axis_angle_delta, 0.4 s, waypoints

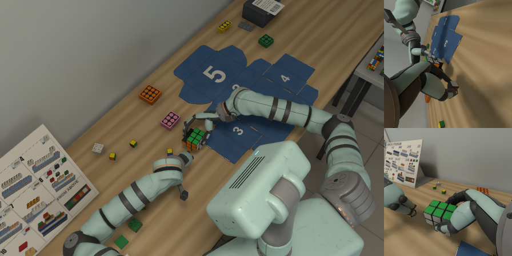R 527 -76 91, -34 62 -71, 88 48 0, 50, tips 12 9 105, 20 71 105, 5 71 105. L 469 11 68, 31 13 -94, -37 93 1, 7, tips 13 -25 104, 14 -51 105, 6 -38 52. Base. Camera -49 247 1185, 47 -26 -84, -49 -87 -1

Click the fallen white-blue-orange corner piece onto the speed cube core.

right position: 1.7 -1.7 -0.5; rotation: 0.01 0.01 -1.00 6.0; gripper: 3.5; thumb: 0.5 4.8 -2.0; index: -0.1 -2.7 -0.6; middle: -0.1 -2.6 -0.8
left position: -0.2 -4.7 -4.5; rotation: -0.15 -0.75 0.65 0.8; gripper: 0.0; thumb: 0.1 -0.5 -0.1; index: 0.1 0.6 -0.2; middle: 0.0 0.0 0.0
base: 0.0 0.0 0.0
